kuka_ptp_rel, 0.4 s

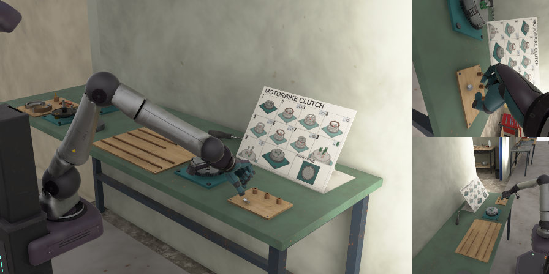R joints 63 29 15 93 50 38 -132, 495 -378 41, 30 -42 -86, 83 56 1, 14, tips 17 26 107, 18 68 108, 6 43 74, -10 40 66, -21 39 59. Torso joints 540. Base. Camera -635 -1314 787, 66 66 -36, 70 -71 0

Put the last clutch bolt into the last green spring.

PTP_REL {A1 8.95, A2 -0.09, A3 11.39, A4 7.29, A5 17.87, A6 -10.09, A7 -24.79}
GRIP(14.6)
